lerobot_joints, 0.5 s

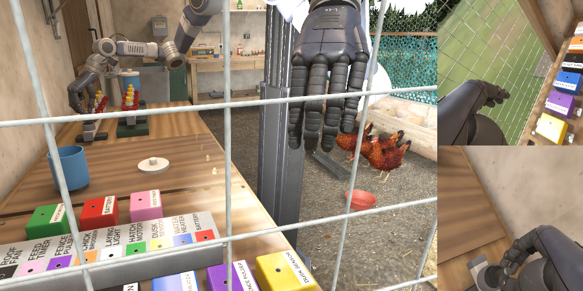R joints 68 49 -79 87 53 -59 -8, 537 -289 966, 1 0 -100, 94 34 1, 6, tips 15 36 124, 23 57 125, 6 56 125, -10 43 56, -22 42 51. L joints 100 45 -48 109 38 -96 9, 322 551 1110, 0 0 -100, -77 -64 0, 96, tips 15 12 123, 21 -106 124, 4 -106 125, -13 -107 122, -28 -104 102. Torso joints 705. Base. Camera 578 801 1221, -43 -82 -38, -88 47 -2
{"right_j1.pos": 67.7, "right_j2.pos": 49.2, "right_j3.pos": -79.4, "right_j4.pos": 87.4, "right_j5.pos": 53.2, "right_j6.pos": -59.0, "right_j7.pos": -7.7, "right_grip.pos": 6, "right_thumb_x.pos": 15.1, "right_thumb_y.pos": 35.5, "right_thumb_z.pos": 123.7, "right_index_x.pos": 23.4, "right_index_y.pos": 56.7, "right_index_z.pos": 125.2, "right_middle_x.pos": 6.1, "right_middle_y.pos": 55.9, "right_middle_z.pos": 124.9, "right_ring_x.pos": -10.0, "right_ring_y.pos": 43.0, "right_ring_z.pos": 55.6, "right_little_x.pos": -21.8, "right_little_y.pos": 41.5, "right_little_z.pos": 50.9, "left_j1.pos": 100.3, "left_j2.pos": 45.0, "left_j3.pos": -48.2, "left_j4.pos": 109.3, "left_j5.pos": 38.0, "left_j6.pos": -96.4, "left_j7.pos": 9.5, "left_grip.pos": 100, "left_thumb_x.pos": 15.0, "left_thumb_y.pos": 12.0, "left_thumb_z.pos": 123.1, "left_index_x.pos": 21.1, "left_index_y.pos": -105.7, "left_index_z.pos": 124.2, "left_middle_x.pos": 4.0, "left_middle_y.pos": -106.2, "left_middle_z.pos": 125.3, "left_ring_x.pos": -12.5, "left_ring_y.pos": -106.9, "left_ring_z.pos": 121.5, "left_little_x.pos": -28.1, "left_little_y.pos": -104.4, "left_little_z.pos": 102.2, "t1.pos": 705.3, "forward.pos": 0.0, "left.pos": 0.0, "turn_left.pos": 0.0}

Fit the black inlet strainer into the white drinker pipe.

{"right_j1.pos": 67.8, "right_j2.pos": 47.6, "right_j3.pos": -80.2, "right_j4.pos": 86.2, "right_j5.pos": 52.1, "right_j6.pos": -57.5, "right_j7.pos": -8.6, "right_grip.pos": 0, "right_thumb_x.pos": 16.1, "right_thumb_y.pos": 44.9, "right_thumb_z.pos": 120.4, "right_index_x.pos": 22.8, "right_index_y.pos": 51.1, "right_index_z.pos": 123.3, "right_middle_x.pos": 6.4, "right_middle_y.pos": 52.2, "right_middle_z.pos": 122.5, "right_ring_x.pos": -10.2, "right_ring_y.pos": 43.3, "right_ring_z.pos": 55.4, "right_little_x.pos": -21.4, "right_little_y.pos": 41.5, "right_little_z.pos": 51.0, "left_j1.pos": 100.3, "left_j2.pos": 45.0, "left_j3.pos": -48.2, "left_j4.pos": 109.3, "left_j5.pos": 38.0, "left_j6.pos": -96.4, "left_j7.pos": 9.5, "left_grip.pos": 100, "left_thumb_x.pos": 15.0, "left_thumb_y.pos": 12.0, "left_thumb_z.pos": 123.1, "left_index_x.pos": 21.1, "left_index_y.pos": -105.7, "left_index_z.pos": 124.2, "left_middle_x.pos": 4.0, "left_middle_y.pos": -106.2, "left_middle_z.pos": 125.3, "left_ring_x.pos": -12.5, "left_ring_y.pos": -106.9, "left_ring_z.pos": 121.5, "left_little_x.pos": -28.1, "left_little_y.pos": -104.4, "left_little_z.pos": 102.2, "t1.pos": 705.3, "forward.pos": 0.2, "left.pos": -0.2, "turn_left.pos": 0.0}
